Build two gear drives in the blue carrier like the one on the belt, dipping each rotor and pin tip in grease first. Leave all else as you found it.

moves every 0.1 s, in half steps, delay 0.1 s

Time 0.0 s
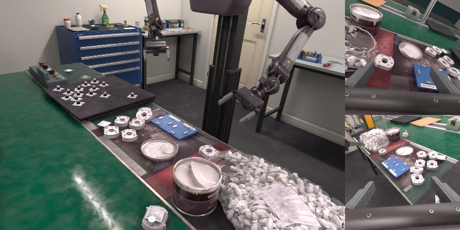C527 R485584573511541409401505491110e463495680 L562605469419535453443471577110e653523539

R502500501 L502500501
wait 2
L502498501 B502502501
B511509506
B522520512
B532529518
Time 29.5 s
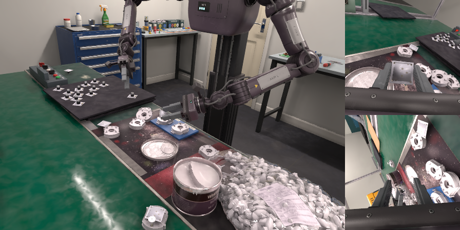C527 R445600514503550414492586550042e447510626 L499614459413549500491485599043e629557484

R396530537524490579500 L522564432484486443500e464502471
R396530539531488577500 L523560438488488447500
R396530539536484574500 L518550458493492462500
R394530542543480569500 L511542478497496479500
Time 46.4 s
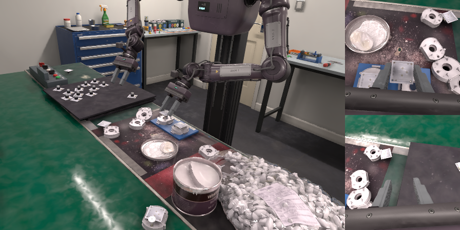C527 R440603529466574442414500551042e449506630 L499620496451577458434500575043e598563480

L500516537
L502514515
hold
hold
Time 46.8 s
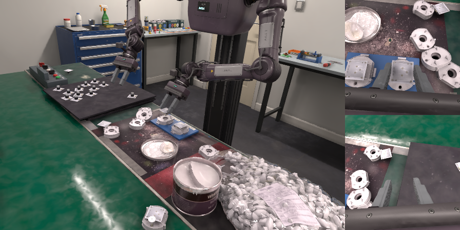C527 R440603528466575442414500551042e449506630 L498622501452577458434500575043e595564482

hold
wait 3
L504498498
hold
hold
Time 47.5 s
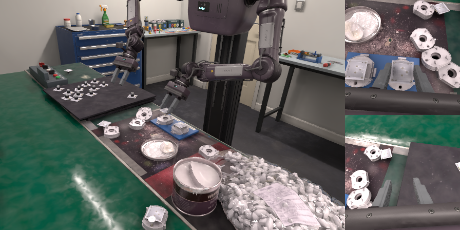C527 R440603529466574442414500551042e449506630 L499622501452577458434500575043e595564482

hold
L502510501
L502522501
L502524501
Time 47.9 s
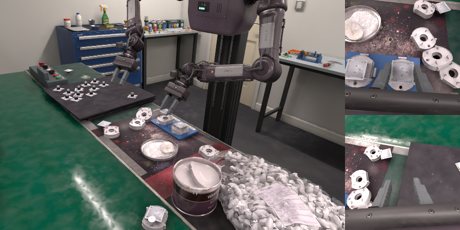C527 R440603529466574442414500551042e449506630 L498625501452577458434500575043e596565483

L503522503
L503518503
L503514500
hold
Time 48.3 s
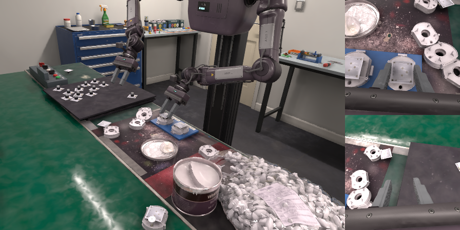C527 R440603529466574442414500551042e449506630 L498629501452577458434500575043e596566485

hold
L503500500500500500515
hold
hold
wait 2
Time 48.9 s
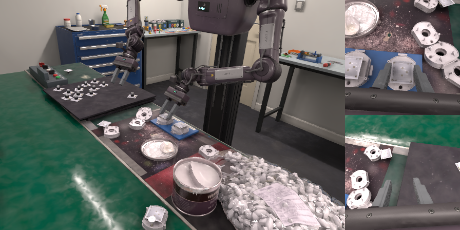C527 R440603529466574442414500551042e449506630 L498629501452577458434500575057e596566485

hold
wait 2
L504476501
L509452505
L517434515
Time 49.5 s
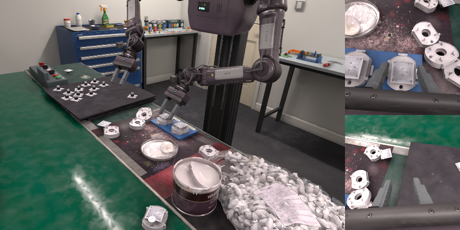C527 R440603529466574442414500551042e449506630 L499626501452577458434500575058e596565483

L524426521e448476459
L520438517e444478467
L506456511502500501500e434466460
L502468504500500500500e420444443
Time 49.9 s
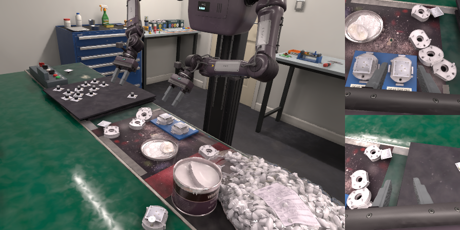C527 R440603529466574442414500551042e449506630 L502612505451577459434499575058e584559474

L504482495e445456460
L504494495
hold
hold
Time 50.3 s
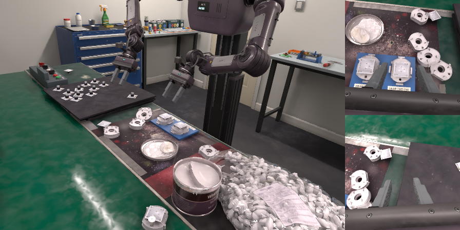C527 R440603528466575442414500551042e449506630 L502609504451577458434499575058e577553469

hold
hold
B497501494
B490503480
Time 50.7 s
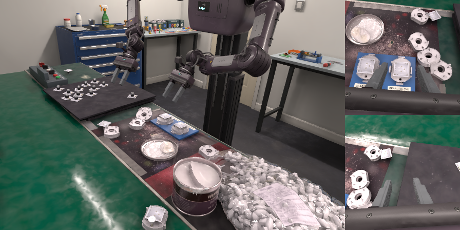C527 R440603529466575442414500551042e450506631 L502609505451577458434500576058e577553469

B481507463
B474510449
B468512440
B466512435
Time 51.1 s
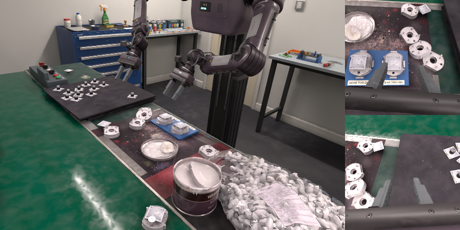C527 R445603549459575447421500561042e471505653 L503609517447577465444500583058e572553474

B467512436
B471511442
B476509453
B484506467
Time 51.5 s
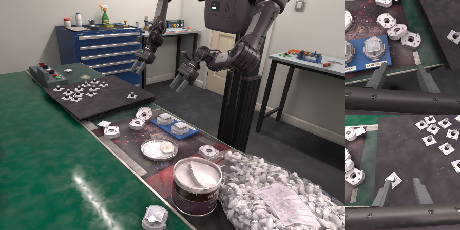C527 R459603581449574456435500576042e500506674 L510609538440577476462500593058e570553480

B492503484
hold
hold
hold
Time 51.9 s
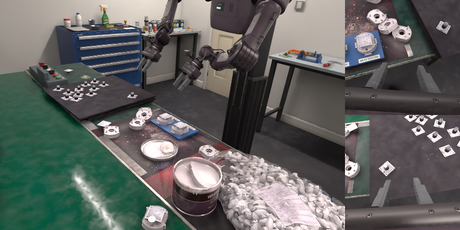C527 R461603585448574458437500578042e505506677 L511609540440577478465500594058e569553481

R504498501
hold
hold
hold
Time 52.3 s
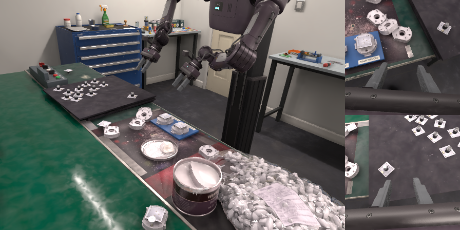C527 R461603585448574458437500578042e505506677 L511609540440577478465500594058e569553481

hold
hold
L514500472501498498540e531498471
L525502442503496497540e567494442
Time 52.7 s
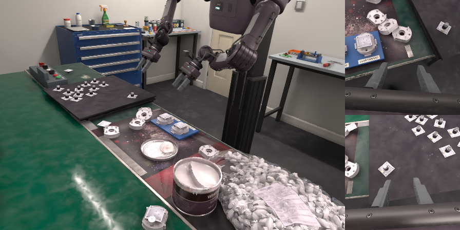C527 R461603585448575458437500578042e505506677 L511609540440577478465500594058e571553479

L534504418504494495540e612496430
L540506402504492495540
L544508392504492495534
L544508389505492494500
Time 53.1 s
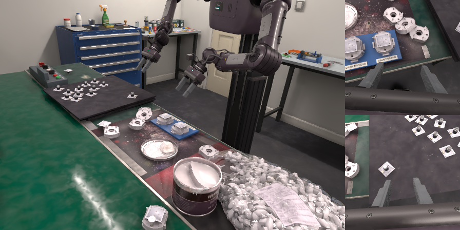C527 R461603585448574458437500578042e505506677 L518611521444580477460499591088e600551465

L544508387505492494500
L543508384502492494500
L545508385502492494500
L542508385505490494500
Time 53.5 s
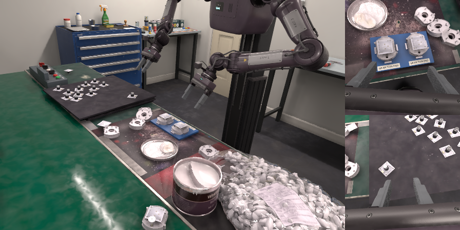C527 R461603585448574458437500578042e505506677 L528613496450583476454498589100e628538460

L542508385504490493500e544432477
L544508387504490493500
L544508387504490493500
L544508387502490494500
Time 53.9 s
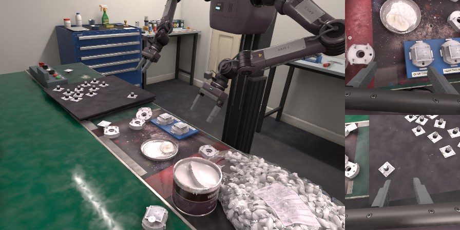C527 R461603585448574458437500578042e505506677 L537615470456586475447497585100e635522454

L544508387502490494500
L544508387502492494500
L542508388502490494500
L542508388502490494500
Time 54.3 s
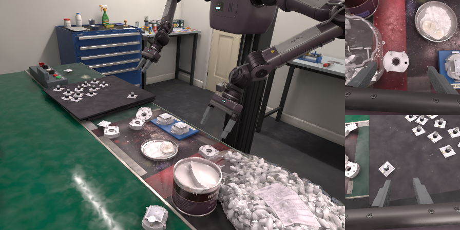C527 R461603585448575458437500578042e505506677 L546617445462589474441498581100e636510451

L540506394502492494500
L539506404502492494500
L532504421501492496500
L523502440501494496500
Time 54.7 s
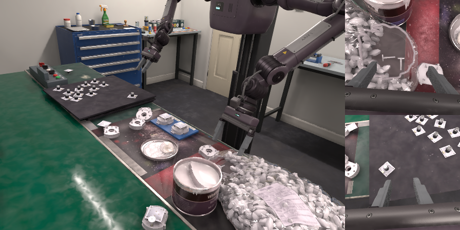C527 R461603584448575458437500578042e505506677 L555619420468591474435499576100e635507451

L514500469
hold
L502498501
hold
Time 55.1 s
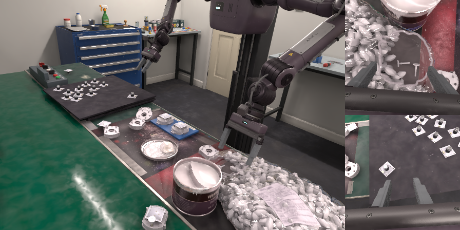C527 R461603584448575458437500578042e505506677 L557619416469592474434499575100e635508451

hold
hold
hold
hold
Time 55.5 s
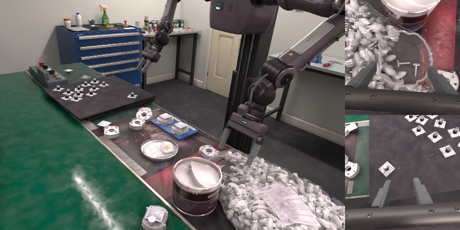C527 R461603585448575458437500578042e505506677 L557619416469591474434500575100e635508451

L503506503498492487460
L504514501496486475460
L503522500495482469460
L503530500496482468460
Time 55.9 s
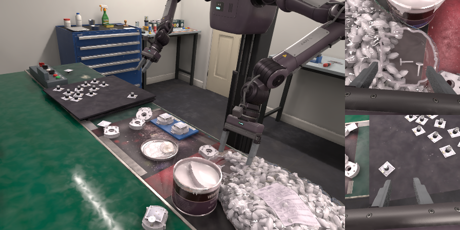C527 R461603585448575458437500578042e505506677 L558622416486594469429512569080e632518452

L502532501499490480460
L500530503498496493460
L504518501498498499460
L504504501500500500468
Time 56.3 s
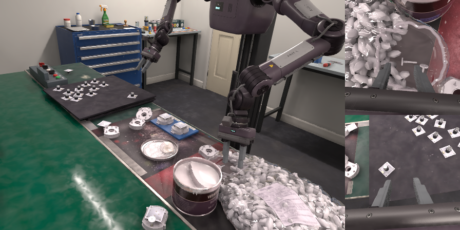C527 R461603585448574458437500578042e505506677 L558629416497595468427519565023e626527453

hold
hold
hold
hold
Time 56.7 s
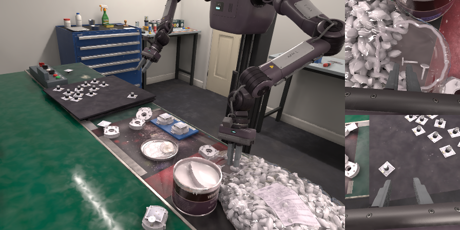C527 R461603585448575458437500578042e505506677 L558628416497595468427519565013e626527453

hold
hold
hold
L500498503
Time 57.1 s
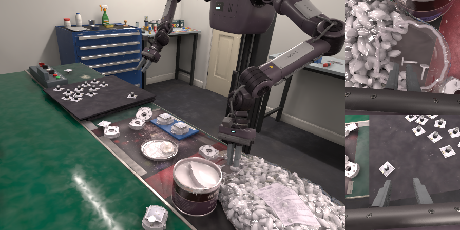C527 R461603585448574458437500578042e505506677 L558628416496595468427519565013e626527453

hold
hold
hold
hold
L501510498
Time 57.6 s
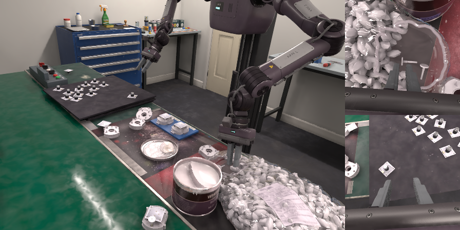C527 R461603585448575458437500578042e505506677 L557628416496595468427519565013e626527453

L501522496498500499500
L501522493
L501518493
L500518494
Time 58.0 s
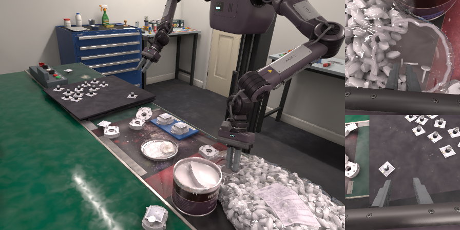C527 R461603585448575458437500578042e505506677 L557633414497595468427520565013e625530454

L501516496
L501508498
hold
hold
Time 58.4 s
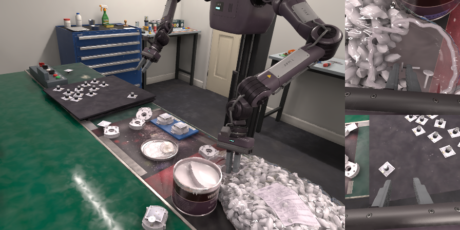C527 R461603585448575458437500578042e505506677 L557636413497595468427520565013e624532454

hold
hold
hold
L502498501500500500487
